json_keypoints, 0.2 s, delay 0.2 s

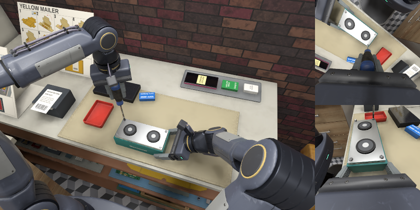R 411 -36 826, -4 81 -58, 100 5 0, 90. L 438 124 1020, 0 0 -100, -53 85 0, 29. Base. Camera 69 -184 1542, 56 25 -79, 37 -93 -4
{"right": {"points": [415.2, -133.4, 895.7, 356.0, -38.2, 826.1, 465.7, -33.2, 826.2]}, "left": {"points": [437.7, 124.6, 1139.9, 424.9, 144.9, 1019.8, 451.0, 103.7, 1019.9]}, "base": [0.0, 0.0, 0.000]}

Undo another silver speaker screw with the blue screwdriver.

{"right": {"points": [414.7, -132.3, 894.6, 360.3, -37.2, 824.7, 460.0, -32.5, 824.8]}, "left": {"points": [437.7, 125.5, 1144.3, 428.5, 129.6, 1024.3, 446.9, 120.8, 1024.3]}}
